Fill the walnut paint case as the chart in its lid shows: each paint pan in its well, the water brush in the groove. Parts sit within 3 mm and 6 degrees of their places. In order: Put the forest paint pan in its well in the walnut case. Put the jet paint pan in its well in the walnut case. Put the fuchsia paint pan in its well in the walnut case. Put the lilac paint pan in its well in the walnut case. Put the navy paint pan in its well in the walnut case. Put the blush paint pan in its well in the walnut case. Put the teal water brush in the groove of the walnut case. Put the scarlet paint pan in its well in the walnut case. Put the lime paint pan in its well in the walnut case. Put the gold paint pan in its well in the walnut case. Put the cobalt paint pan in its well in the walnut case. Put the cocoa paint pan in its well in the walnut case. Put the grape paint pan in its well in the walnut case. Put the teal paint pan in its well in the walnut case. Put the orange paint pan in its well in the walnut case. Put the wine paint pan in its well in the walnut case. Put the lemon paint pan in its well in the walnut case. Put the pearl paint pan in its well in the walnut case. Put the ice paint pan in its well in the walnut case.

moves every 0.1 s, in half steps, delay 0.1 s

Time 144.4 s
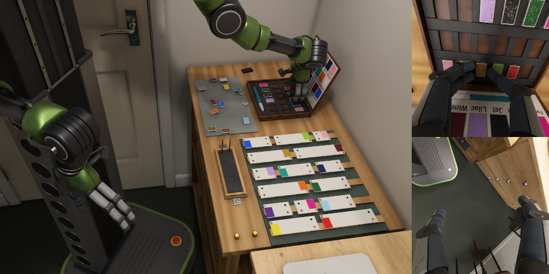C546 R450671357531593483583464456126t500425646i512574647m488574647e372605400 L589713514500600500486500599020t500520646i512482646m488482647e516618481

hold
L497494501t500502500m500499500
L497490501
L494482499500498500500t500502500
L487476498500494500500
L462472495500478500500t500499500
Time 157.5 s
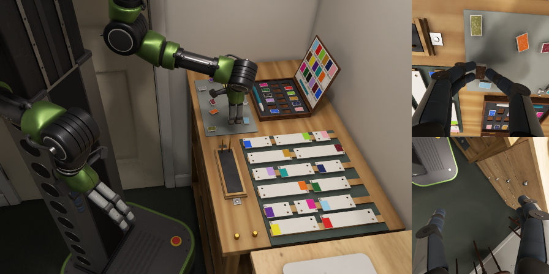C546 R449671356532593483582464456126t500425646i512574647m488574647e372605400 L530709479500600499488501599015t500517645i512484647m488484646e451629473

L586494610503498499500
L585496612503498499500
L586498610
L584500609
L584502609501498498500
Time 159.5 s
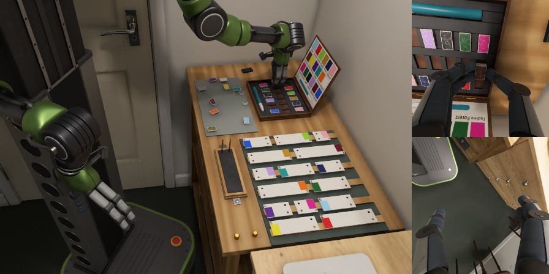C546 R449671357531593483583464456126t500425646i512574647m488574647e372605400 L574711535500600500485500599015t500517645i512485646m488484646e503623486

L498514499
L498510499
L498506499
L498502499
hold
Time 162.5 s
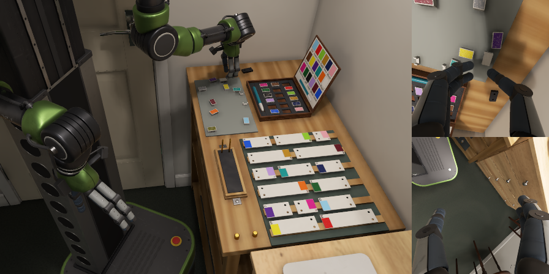C546 R449671357532593483582464456126t500425646i512574647m488574647e372605400 L528707540500600500464500593023t500521646i512480646m488480647e469631471

L429522507
L455518504502496501500
L477512502502498501500
L491506500
hold
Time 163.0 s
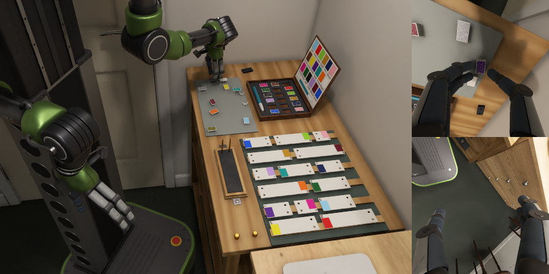C546 R449671357532593483582464456126t500425646i512574647m488574647e372605400 L513711541500600500458500591023t500521646i512480646m488480647e464630465

hold
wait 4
L502500501
hold
hold
hold
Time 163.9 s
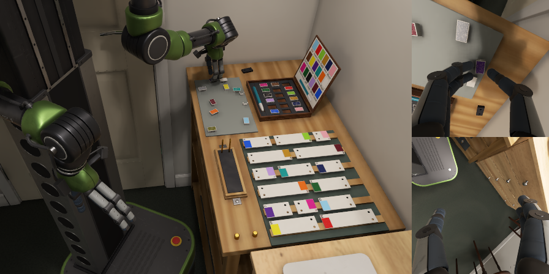C546 R449671357532593483582464456126t500425646i512574647m488574647e372605400 L513711542500600500458500591023t500521646i512480646m488480647e464630465

L501510498
L501520498
L501526498
L500522500
L500514500
hold
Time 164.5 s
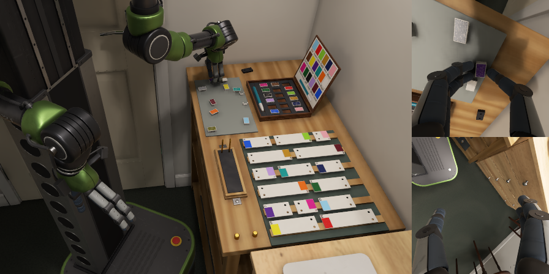C546 R449671357532593483582464456126t500425646i512574647m488574647e372605400 L513715541500600500458500591023t500521646i512480646m488480647e465631466

hold
hold
Lt500495500i500504500m500504500
Li500505500m500505500
hold
Lt500497498i500501499m500502499
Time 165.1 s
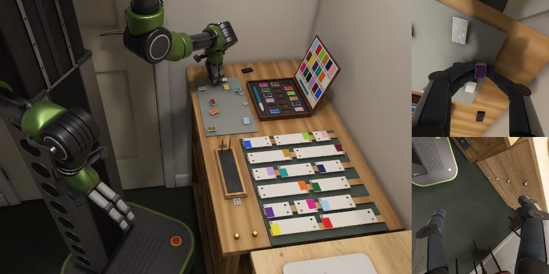C546 R449671357532593483582464456126t500425646i512574647m488574647e372605400 L513716542500600500458500591018t500518646i512483647m488483647e465631467

Lt500495498i500502499m500503499
Lt500495498
L501496498i500503499
L501480498t500497499
L501464498
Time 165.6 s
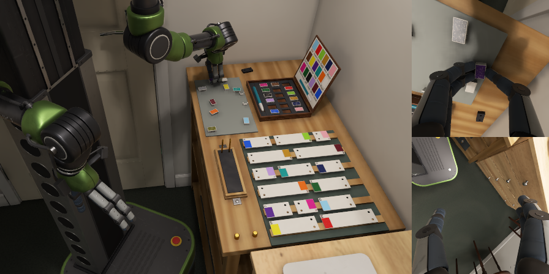C546 R449671357532593483582464456126t500425646i512574647m488574647e372605400 L513716542500600500458500591016t500517645i512483646m488484647e465631466

L508462497500502500500
L520472492
L545480482499506502500
L571484475500508500500
L595486467500512500500
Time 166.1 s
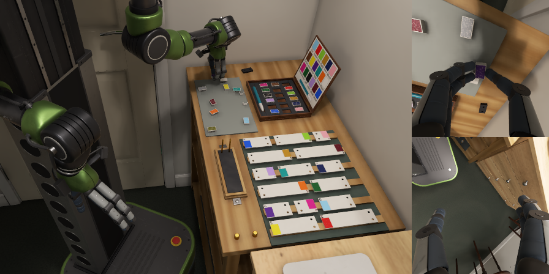C546 R449671356532593483582464456126t500425646i512574647m488574647e372605400 L516710540500600500459500591016t500517645i512483646m488484647e464630466

L611490462500514500500
L620494457498516499500
L623496457498518499500
L623498457498518499500m500504498
L623500457500516500500t500496499i500504499
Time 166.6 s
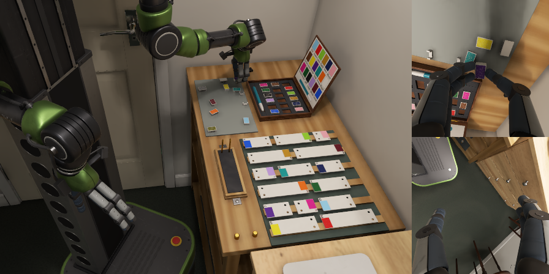C546 R449671357532593483582464456126t500425646i512574647m488574647e372605400 L540708532500600500469500595016t500517645i512483646m488484647e473631473

L621502456500516500500
L618504457498516499500
L610508459499514497500
L598510465499512497500
L572512473
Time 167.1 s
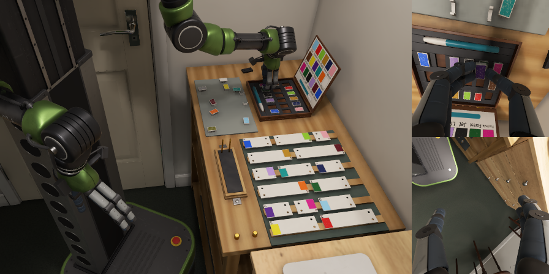C546 R449671357532593483582464456126t500425646i512574647m488574647e372605400 L563709524499600500480500598015t500517645i512484646m488484646e492628479

L547510483
L522506491500502500500i500503499m500503499
Lt500497499i500502499
hold
hold
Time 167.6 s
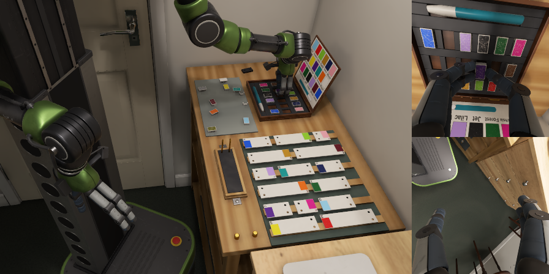C546 R450671357531593483583464456126t500425646i512574647m488574647e372605400 L576711520500600500484500599015t500517645i512484646m488484646e502624480

L498498499m500502500
hold
hold
L500506500500502500500
L500512500
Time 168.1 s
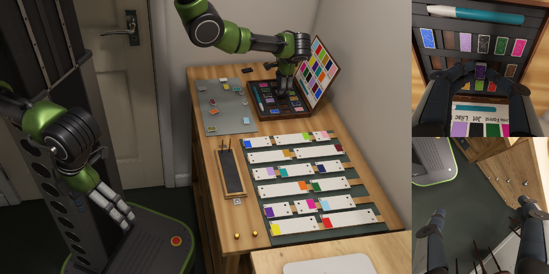C546 R449671357532593483582464456126t500425646i512574647m488574647e372605400 L576711520500600500485500599016t500517645i512484646m488484646e502625480

L499514502
L500512500
hold
L498502499
hold
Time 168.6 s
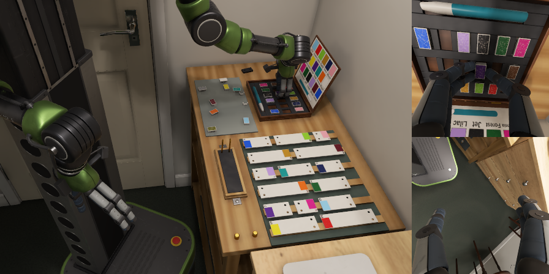C546 R449671357532593483582464456126t500425646i512574647m488574647e372605400 L577714520500600500485500599016t500517645i512484646m488484647e503624481

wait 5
Lt500499500i500501500m500502500
L498496499t500501500i500501500m500501500
Lt500502500i500498500m500498500
Lt500503500i500497500m500497500
Lm500497500
Lt500502500m500497500
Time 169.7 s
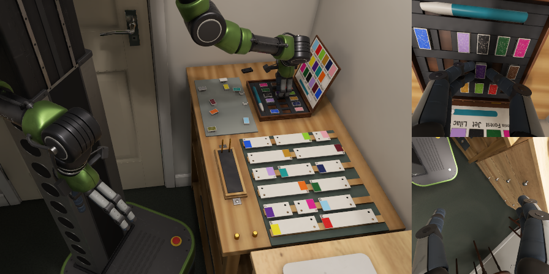C546 R449671357531593483583464456126t500425646i512574647m488574647e372605400 L576714520500600500486500599019t500519645i512483646m488483647e503624480

hold
Lt500501500i500499500
L498496499
L498492499
L496486500
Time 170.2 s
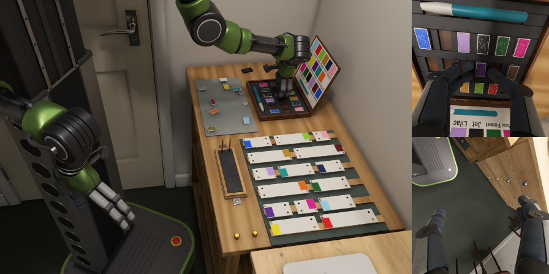C546 R449671357531593483583464456126t500425646i512574647m488574647e372605400 L576714520500600500485500599024t500521645i512480646m488479647e503624480

L494478499500496500500
L487474500500480500500
L477474502500458500500
L466478505500432500500
L459482506500414500500
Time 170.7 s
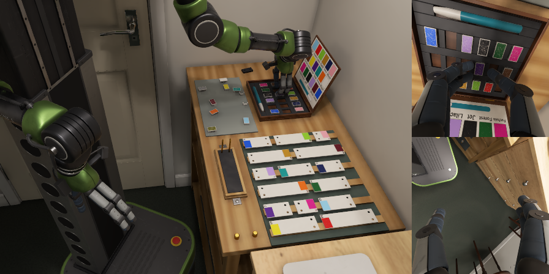C546 R449671356532593483582464456126t500425646i512574647m488574647e372605400 L574709520500600500471500596024t500521645i512480646m488479647e501625480

L455486509500402500500
L453488508500398500500
L453490508500396500500
L453492508499396502500
L453494508498398499500
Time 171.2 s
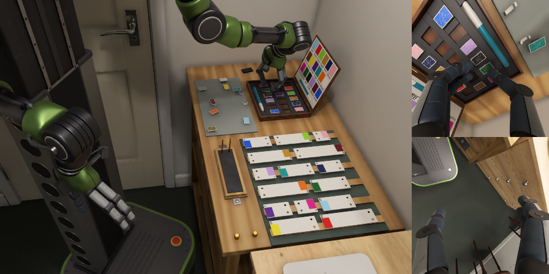C546 R449671357531593483583464456126t500425646i512574647m488574647e372605400 L565707522501600500414501551024t500521645i512480646m488479647e503624483

L453496508501400494500
L452498507503400486500
L450498506504400479500
L450498506505396478500
L450500506500394482500
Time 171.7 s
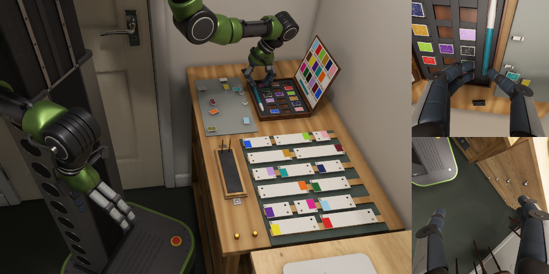C546 R450671357531593483583464456126t500425646i512574647m488574647e372605400 L555707524509600504403509479024t500521645i512480646m488479647e496626485

L452502507496392489500
L453504508490390497500
L453506508486392506500
L453508510479396514500
L453510508479404514500
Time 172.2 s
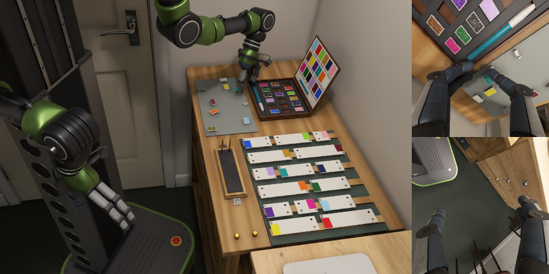C546 R449671357532593483582464456126t500425646i512574647m488574647e372605400 L545707525507599507449510415024t500521645i512480646m488479647e485628484

L455512509484414510500
L460514504493430505500
L467516503496450503500
L479512501500470500500
hold
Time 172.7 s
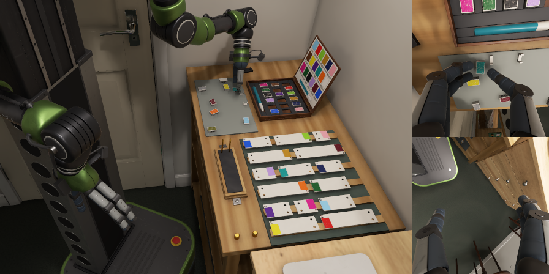C546 R449671357532593483582464456126t500425646i512574647m488574647e372605400 L537710527500600500498500400024t500521645i512480646m488479647e481629484

hold
L500500500
hold
hold
L498504504
L497510505
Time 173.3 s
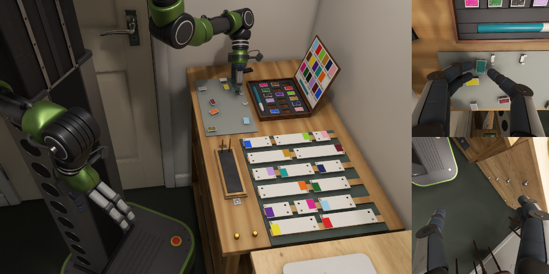C546 R449671357532593483582464456126t500425646i512574647m488574647e372605400 L536711527500600500504500400024t500521645i512480646m488479647e480629483

L499516506
L499522502
L500520500
L498518499
hold
